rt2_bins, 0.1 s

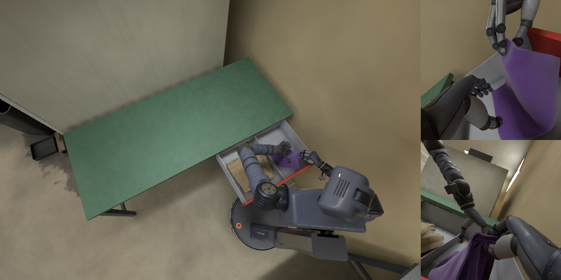R 441 -168 830, 37 65 -67, 59 39 71, 5, tips 17 37 125, 22 57 127, 4 57 125, -13 50 122, -28 51 109. L 498 -66 762, 9 -9 -99, -64 76 -13, 61, tips 15 -8 125, 21 -85 125, 4 -85 125, -13 -85 122, -28 -88 110. Base. Camera -49 484 2183, 38 2 -92, 8 -100 1

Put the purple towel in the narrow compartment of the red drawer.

0 128 128 128 128 128 128 255 128 128 128 128 128 128 128 128 128 128 128 128 128 128 128 130 125 126 131 130 124 91 128 128 128 128 128 128 128 128 128 128 128 128 128 128 128 128 128 128
